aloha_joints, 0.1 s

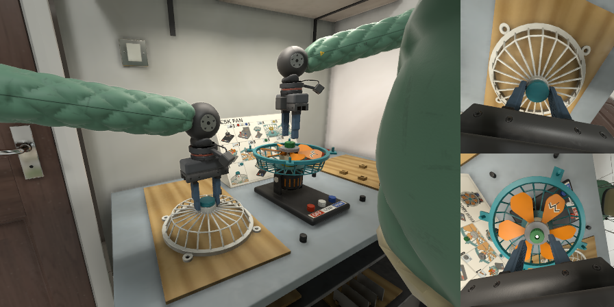R joints 95 42 -107 117 -93 76 165, 665 -114 1015, 0 0 -100, -100 -1 0, 44. L joints 74 51 -100 125 68 -78 92, 574 176 874, 0 0 -100, -25 97 0, 44. Torso joints 768. Base. Camera 66 250 1139, 93 -26 -26, -28 -96 -3
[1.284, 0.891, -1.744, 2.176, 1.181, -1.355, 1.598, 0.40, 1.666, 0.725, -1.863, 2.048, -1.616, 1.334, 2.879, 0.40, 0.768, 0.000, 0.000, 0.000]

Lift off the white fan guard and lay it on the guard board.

[1.283, 0.891, -1.745, 2.175, 1.182, -1.353, 1.588, 0.56, 1.666, 0.725, -1.863, 2.047, -1.616, 1.334, 2.878, 0.40, 0.768, 0.000, 0.000, 0.001]
